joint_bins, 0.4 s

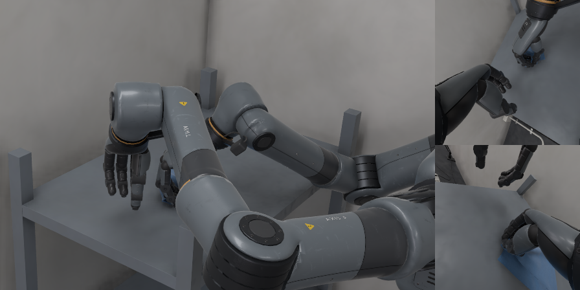R joints 50 7 -39 100 25 -93 30, 565 109 1215, 1 0 -100, 84 54 1, 0, tips 18 43 121, 24 54 123, 6 56 123, -13 54 121. L joints 61 88 -46 115 99 -65 4, 564 250 1287, -7 5 -100, -77 64 8, 36, tips 17 -21 124, 26 -73 124, 6 -73 125, -15 -73 121. Torso joints 841. Camera -128 1101 1912, 48 -77 -43, -83 -55 7

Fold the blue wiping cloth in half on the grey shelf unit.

128 128 128 128 128 127 128 74 127 108 131 129 142 131 128 141 129 127 142 129 128 128 128 128 128 128 128 96 128 128 128 128 128 128 128 128 128 128 128 128 128
